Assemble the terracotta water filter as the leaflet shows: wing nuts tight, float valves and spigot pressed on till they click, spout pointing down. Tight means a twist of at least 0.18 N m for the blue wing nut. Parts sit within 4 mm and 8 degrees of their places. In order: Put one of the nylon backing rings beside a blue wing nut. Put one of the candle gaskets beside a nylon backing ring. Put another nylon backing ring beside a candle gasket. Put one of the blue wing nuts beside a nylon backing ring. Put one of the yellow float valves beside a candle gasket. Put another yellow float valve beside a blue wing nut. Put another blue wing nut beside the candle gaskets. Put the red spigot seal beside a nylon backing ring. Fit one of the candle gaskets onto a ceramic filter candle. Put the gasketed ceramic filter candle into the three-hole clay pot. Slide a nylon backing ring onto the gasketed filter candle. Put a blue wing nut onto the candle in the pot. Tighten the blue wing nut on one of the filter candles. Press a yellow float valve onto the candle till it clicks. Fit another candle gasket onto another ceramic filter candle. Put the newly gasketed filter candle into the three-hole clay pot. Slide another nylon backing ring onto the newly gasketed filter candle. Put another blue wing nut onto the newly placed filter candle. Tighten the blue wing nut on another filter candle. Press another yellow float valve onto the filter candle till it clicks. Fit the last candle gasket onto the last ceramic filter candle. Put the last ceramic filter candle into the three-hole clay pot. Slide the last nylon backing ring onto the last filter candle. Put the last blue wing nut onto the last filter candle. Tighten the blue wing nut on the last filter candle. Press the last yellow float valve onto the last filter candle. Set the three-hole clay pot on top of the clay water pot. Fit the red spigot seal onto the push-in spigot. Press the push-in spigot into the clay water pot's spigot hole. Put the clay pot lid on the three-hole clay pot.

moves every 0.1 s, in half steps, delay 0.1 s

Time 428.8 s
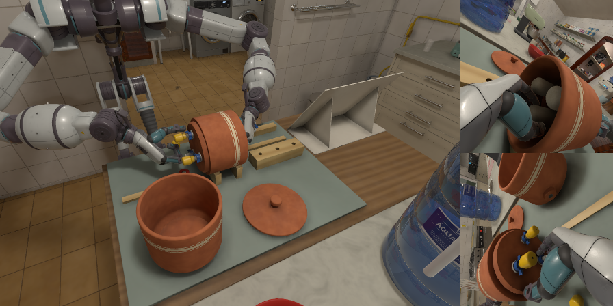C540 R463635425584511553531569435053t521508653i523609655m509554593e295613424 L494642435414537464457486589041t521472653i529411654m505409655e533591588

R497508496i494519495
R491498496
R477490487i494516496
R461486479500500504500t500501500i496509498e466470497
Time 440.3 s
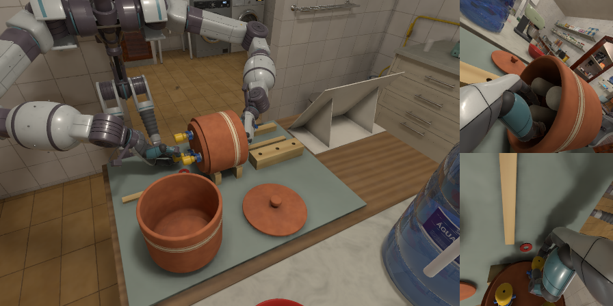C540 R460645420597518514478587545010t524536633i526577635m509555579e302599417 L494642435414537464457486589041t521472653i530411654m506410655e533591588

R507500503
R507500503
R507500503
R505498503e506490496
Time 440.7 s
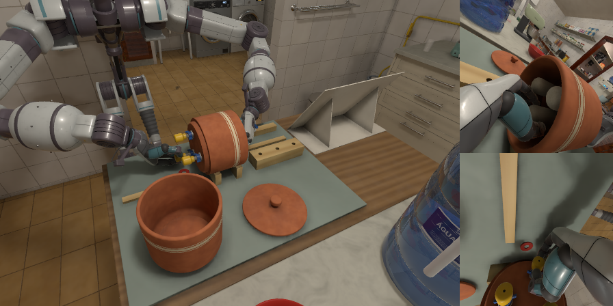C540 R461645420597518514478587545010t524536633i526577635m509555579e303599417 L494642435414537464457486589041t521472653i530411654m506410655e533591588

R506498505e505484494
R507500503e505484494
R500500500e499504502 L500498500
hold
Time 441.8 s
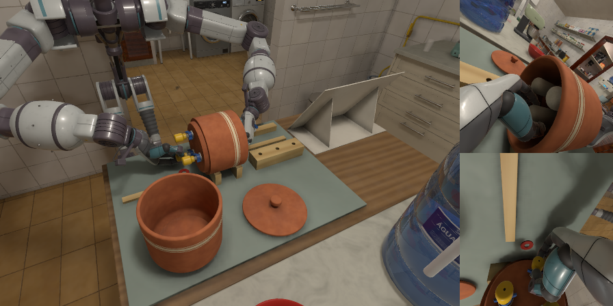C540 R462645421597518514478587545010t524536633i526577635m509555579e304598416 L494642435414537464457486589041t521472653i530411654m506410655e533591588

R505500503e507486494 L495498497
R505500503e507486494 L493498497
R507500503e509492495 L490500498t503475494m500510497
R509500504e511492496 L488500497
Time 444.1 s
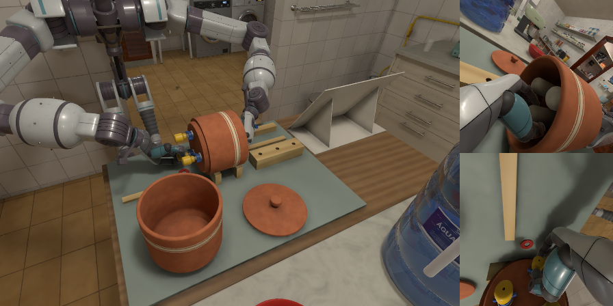C540 R463645421597518514478587545010t525536633i526577635m509555579e305593414 L494642435414537464456485589041t520472653i530412654m505410654e533591588

R493500497
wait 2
R496500498t501509497i502491496 L497498501
R500500500t500501500i500499500 L494498499
Rt500499500i500501500
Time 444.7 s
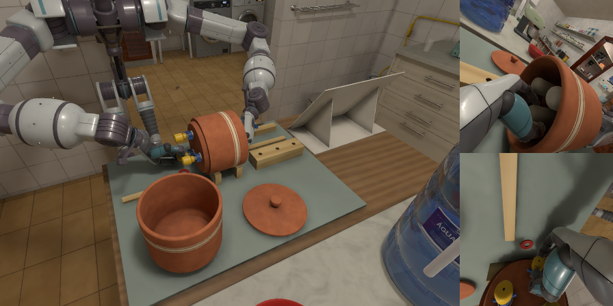C540 R463645421597518514477587545010t524536633i526577635m509555579e305593414 L494642435414537464457486589041t521472653i530412654m505410654e533591588

hold
Rt500499500
R498500499t500499500i500501500
R482500491t500495500i499505500m500500501
R464498483t500493501i499508499m500499506
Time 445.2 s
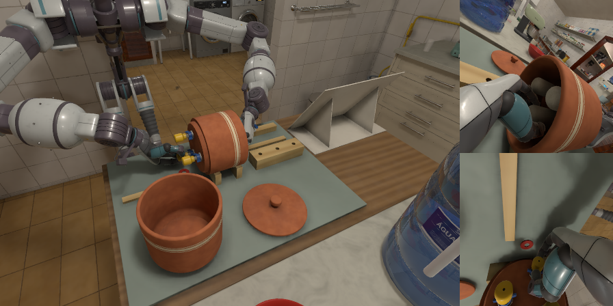C540 R462645421597518514478587545014t524534634i526580636m509555579e305593415 L494642435414537464456486589041t521472653i530412654m505410654e533591588

R448494475496494500500t500494499m500500507 Lt502472493
R446490474489488499500t500499500i500503500m500500507
R457484478482478500500t500503499m500500507e476478500
R476480486478472500500i500499500m500499506
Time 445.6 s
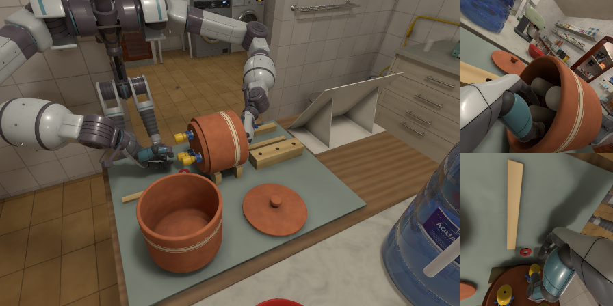C540 R452644416596519519475589539022t524528633i525587635m509555587e297592416 L494642435414537464456486589041t520472653i530412654m505410654e533591588

R487476490475470501500m500499505
R491480491473470501500t500501500m500500503
R491476491473468501500
R490476493473468501500 Lt502473493i499517496m501510497
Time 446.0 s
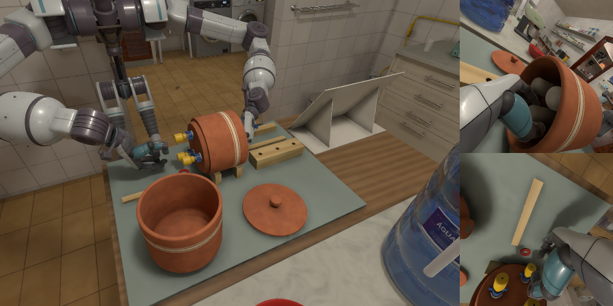C540 R449640415591524535469594516019t524531633i525586635m509554593e297587415 L494642435414537464457485589041t520472653i530412654m505410654e533591588

R491474491473468501500
R493476492473470501500
R494476495474470503500
R495474496474470503500e517466492
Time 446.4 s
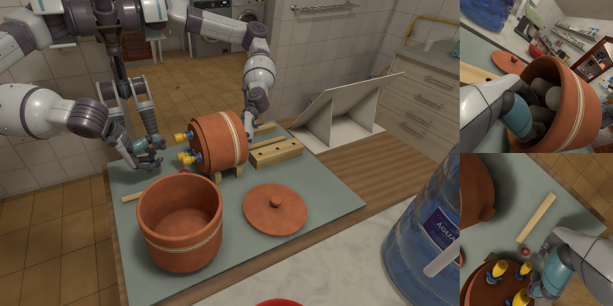C540 R447635414581532549468594491019t524531633i525586635m509554593e299583413 L494642435414537464457485589041t520472653i530412654m505410654e533591588

R495474496473470501500e517466492
R497474496473468501500e514468493
R496476498473468501500e514474493
R498472495473470501500e513472495
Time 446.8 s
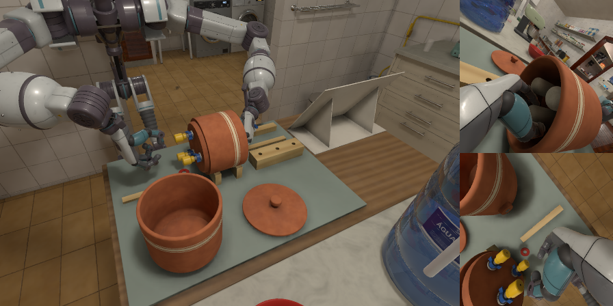C540 R446631413568543559472590467019t524531633i525586635m509554593e302577412 L494642435414537464456486589041t520472653i529412654m505410654e533591588

R497474496473470501500e513472495
R499472497473470501500e513470495
R497476501475470501500e515474496
R498474499475470501500e512472497
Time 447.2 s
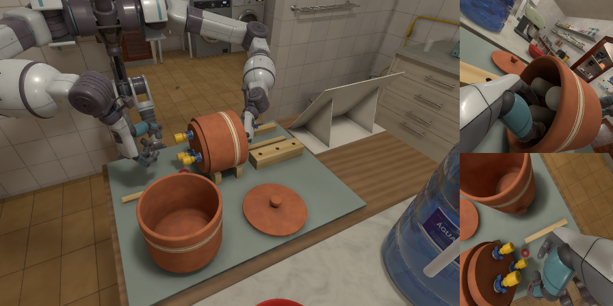C540 R445626413555555563481582445019t524531633i525586635m509554593e305571411 L494642435414537464456485589041t520472653i529412654m505410654e533591588

R498474499473468501500
R498476499473468501500
R499474502473470501500
R499474502473470501500
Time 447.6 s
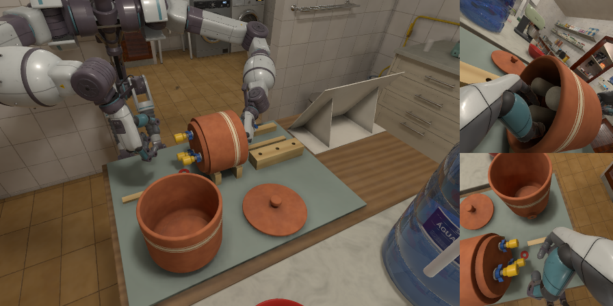C540 R444621412540567563495570429019t524531633i525586635m509554593e307566410 L494642435414537464456486589041t520472653i529412654m505410654e533591588

R499474502473470501500
R499474502475470501500
R499472502475470501500e504468500
R499474502473470501500
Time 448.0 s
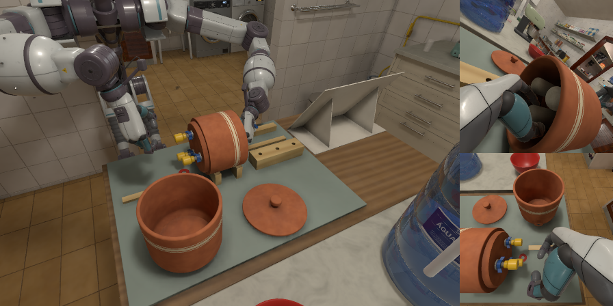C540 R443617412527578556512556418019t524531633i525586635m509554593e309561410 L494642435414537464456486589041t520472653i529412654m505410654e533591588

R499474502473468501500
R498476504475468501500
R498474504473470501500
R498474504473470501500
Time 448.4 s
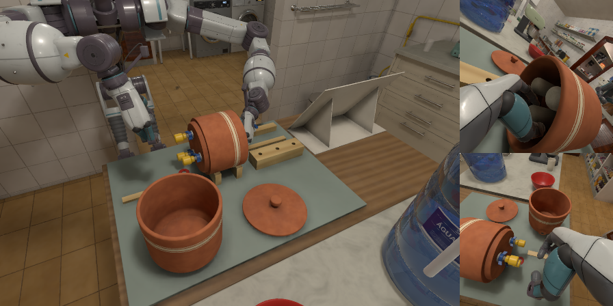C540 R443612412515588545531540413019t524531633i525586635m509554593e310555410 L494642435414537464456486589041t520472653i529412654m505410654e533591588

R496476503473470501500
R496474503475470501500e496474503
R497476505475470501500e492474503
R497476505473468501500e492480503
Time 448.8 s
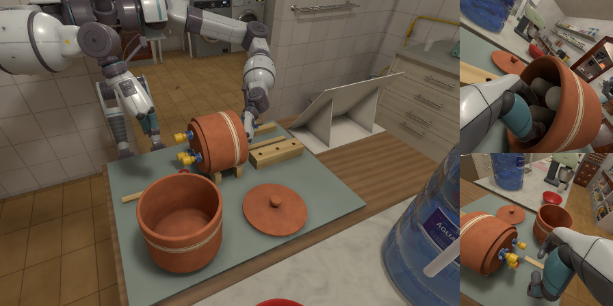C540 R442607412506595530549524416019t524531633i525586635m509554593e309551411 L494642435414537464456486589041t520472653i529412654m505410654e533591588

R497476505474468499500e488484503
R496476503476470500500
R496476505475470501500
R496478503475472501500
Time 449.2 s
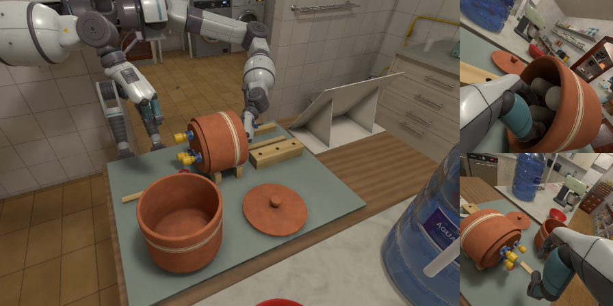C540 R441602412501599513567509426019t524531633i525586635m509554593e307547411 L494642435414537464456486589041t520472653i529412654m505410654e533591588

R498484504480478500500
R496490503487486498500
R497494501494492499500
hold
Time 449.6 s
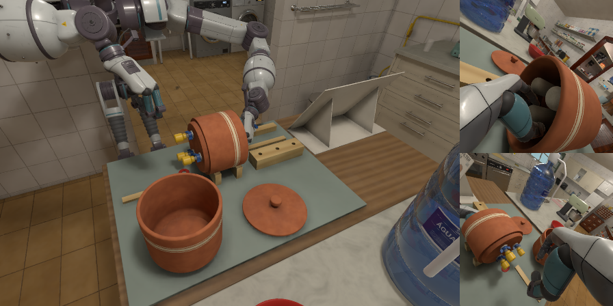C540 R441599412500600500577500436019t524531633i525586635m509554593e306545412 L494642435414537464456486589041t520472653i529412654m505410654e533591588

hold
hold
Rt500499502i500501503m500500501
Rt501493510i499510512m499501514
Rt501477519i501527519m498515539
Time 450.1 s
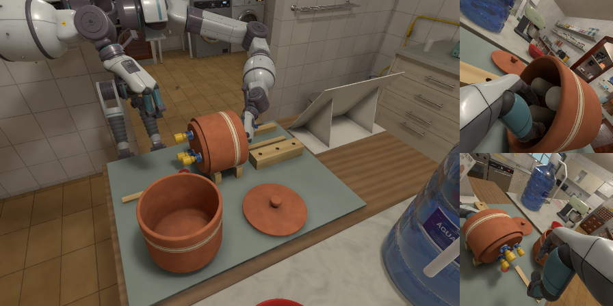C540 R441599412500600500577500436020t524530634i525587637m509554594e305545412 L494642435414537464456486589041t520472653i529412654m505410654e533591588

Rt500464517i502535515m497550556
Rt499467510i505531506m498566547
Rt498478501i505515500m499554522
Rt497491499i503507499m500529503
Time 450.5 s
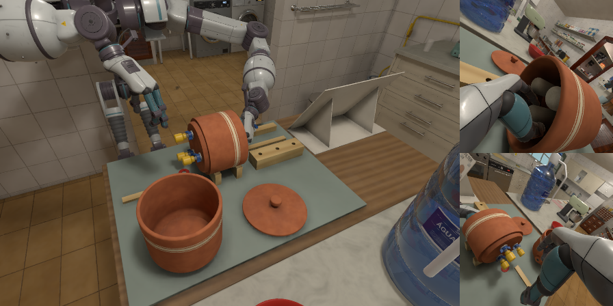C540 R441599412500600500577500436102t524494654i528626654m506607654e305545412 L494642435414537464456486589041t520472653i529412654m505410654e533591588

Rt498495498m500516499
hold
hold
Le495516502
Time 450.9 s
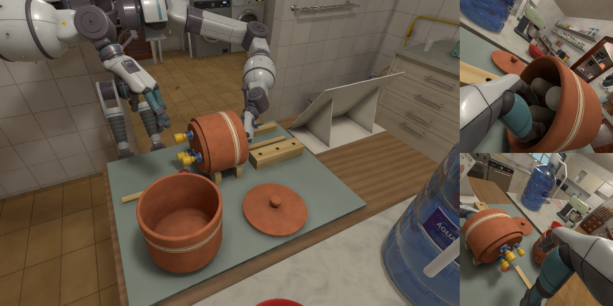C540 R441599412500600500577500436119t522487652i530630654m505630654e305545412 L494642435414537464456486589041t520472653i529412654m505410654e533591588

Le491528505
Le490532506
Le491532505
Le488534506
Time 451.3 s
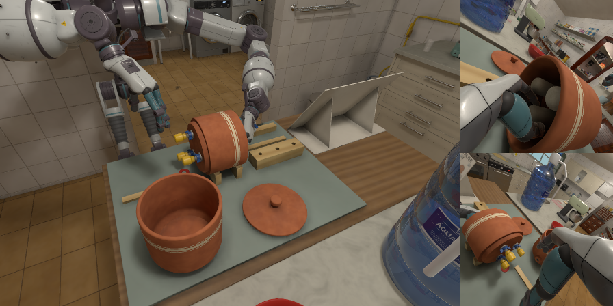C540 R441599412500600500577500436119t522487651i530630654m505631654e305545412 L494642435414537464456486589041t520472653i529412654m505410654e531595589

Le487536505
Le487538505
Le485540504
Le483544503
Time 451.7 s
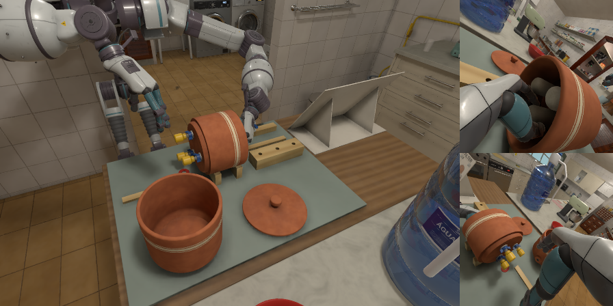C540 R441599412500600500577500436119t522487651i530630654m505631654e305545412 L494642435414537464456486589041t520472653i529412654m505410654e529601591

Le483542503
Le481544502
hold
hold
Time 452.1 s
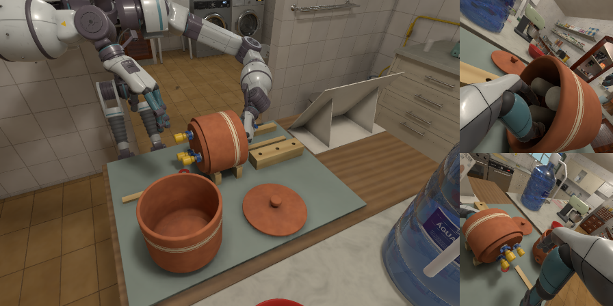C540 R441599412500600500577500436119t522487651i530630654m505631654e305545412 L494642435414537464456486589041t520472653i529412654m505410654e526609592

hold
L495500497
L489500495 B500501501
L480500491500502500500 B501502504
L471500486500504500500 B502504507
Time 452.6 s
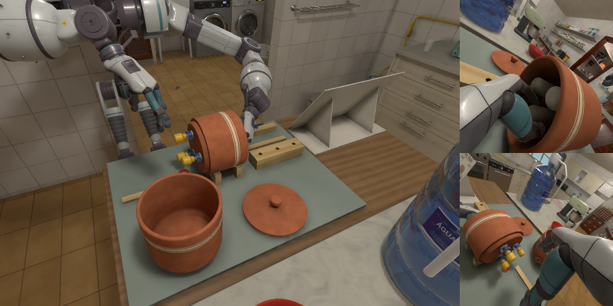C540 R441599413500600500577500436119t522487651i530630654m505631654e306545412 L494642435414537464456486589041t520472653i529412654m505410654e525611592

L460502481500506500500 B504506509
L451500476498506499500 B504508512
L444500473498506499500 B505509514
L436500468500508500500 B505511516
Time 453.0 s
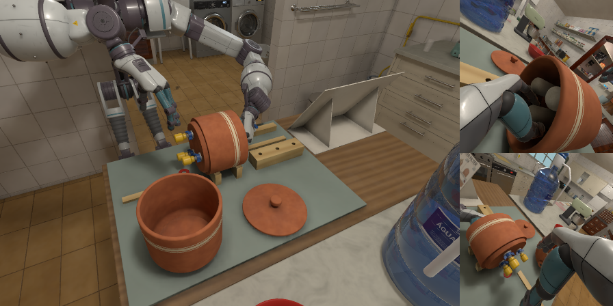C540 R449599415500600500579500439119t522487651i530630654m505631654e312545410 L494642435414537464456486589041t520472653i529412654m505410654e527613592

L431500464500508500500 B506512518
L423502461500508500500 B506513520
L419502460498510499500 B507514522
L416500457498510499500 B507515522
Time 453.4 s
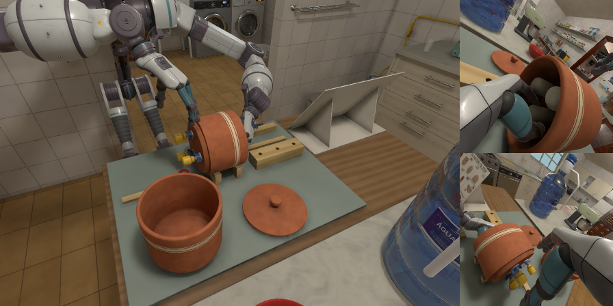C540 R463599420500600500582500443119t522487651i530630654m505631654e325545408 L494642435414537464456485589041t520472653i529412654m505410654e530616592

L413502455500510500500e494520440 B507515523
L411500454500510500500e494518440 B507515524
L410500455500510500500e492520438 B508515524
L410502455500510500500e490522438 B508515524
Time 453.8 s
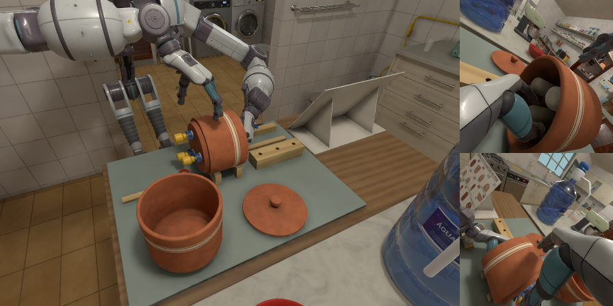C540 R479599427500600500586500449119t522487651i530630654m505631654e343545406 L493642435414537464456485589041t520472653i529412654m505410654e534621592

L411502456498510499500e490522440 B507515523
L415502457498510499500e489522440 B507515522
L418500459500510500500e488520442 B507514521
L424500462500510500500e488516446 B506513520
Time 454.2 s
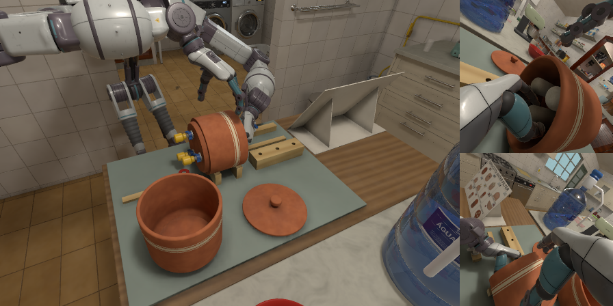C540 R495599435500600500589500454119t522487651i530630654m505631654e360545405 L493642435414537464457485589041t520472653i530412654m505410654e538625592

L429502464500508500500 B505512519
L436500468498506499500 B505510516
L445500472498506499500 B505509514
L453502475500506500500 B504508512
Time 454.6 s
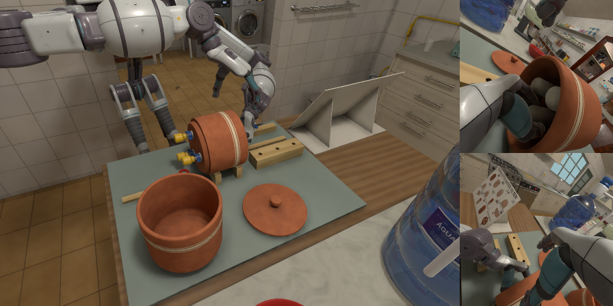C540 R507599442500600500591500459119t522487651i530630654m505631654e375545405 L493642435414537464456486589041t520472653i529412654m505410654e540627592

L460502482500504500500 B503506510
L471500488 B502504507
L481500491499502499500
hold
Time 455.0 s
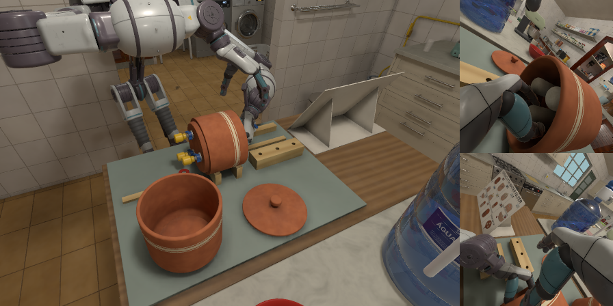C540 R512599445500600500592500461119t522487651i530630654m505631654e382545406 L493642435414537464456485589041t520472653i530412654m505410654e541629592

L491502498
hold
hold
L499500499500500500500
hold
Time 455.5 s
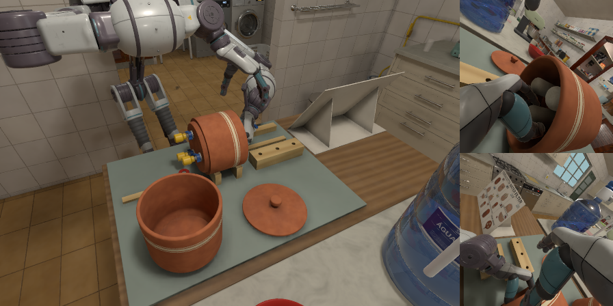C540 R512599445500600500592500461119t522487651i530630654m505631654e382545406 L493642435414537464456486589041t520472653i529412654m505410654e541629591

L499500499
hold
hold
R503500497499492504500t500510502i500497501m500496500
R505500491499484510500t500513502i500494501m500493500
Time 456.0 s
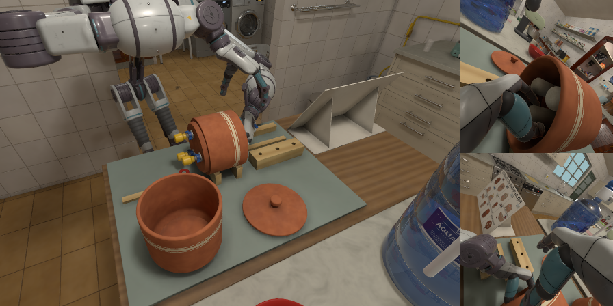C540 R512599445500600500592500461119t522487651i530630654m505631654e382545406 L494642435414537464456486589041t520472653i530412654m505410654e541629591

R508502488498476517500t500516501i500491501m500490500
R509504487498470520500t499513500i500490500m500489500
R512504487497468521500t499512500i500490500m500489500
R512502487498468523500t500511500i500490500m500489500
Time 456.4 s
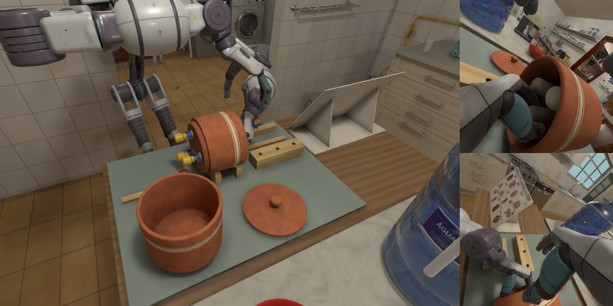C540 R513599443490599498597509476097t522503653i530620655m506620654e386544406 L494642435414537464456486589041t520472653i530412654m505410654e541629592

R511502485498466523500t500511500i500489500m500489500
R511502485498466523500t500511500i500489500m500489500e539492511
R511502485497466521500t500511500i500489500m500489500e545490513
R512502487497466521500t500509500i500490500m500489500
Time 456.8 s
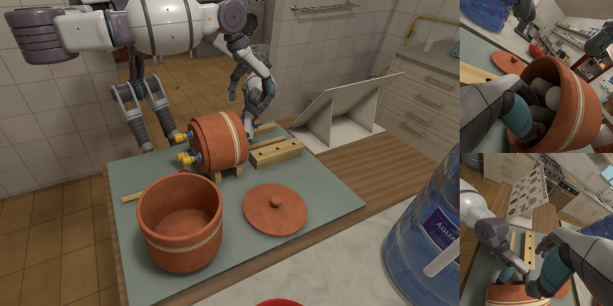C540 R515600440475597492597525499070t521516653i530606655m506607654e394543408 L494642435414537464456486589041t520472653i530412654m505410654e541629591

R511504488497466521500t500508500i500489500m500489500
R511504485497468521500t500506500i500489500m500488500
R509504487495468523500t500501500i500495500m500495500
R509504487495466523500t500501500i500495500m500495500
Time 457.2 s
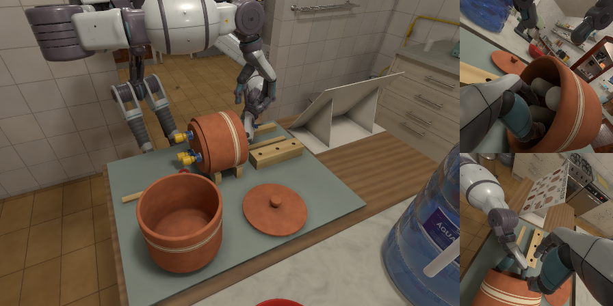C540 R516600437464592483590539521046t521526653i530593655m506593654e403542411 L494642435414537464456486589041t520472653i530412654m505410654e541630591

R509504490498466523500m500499500
R509504487498468523500t501510498i500491498m500496499e551492524
R509504487495468523500t500501500i500498500m500498500
R508502488495466523500t500505499i500496499m500498500
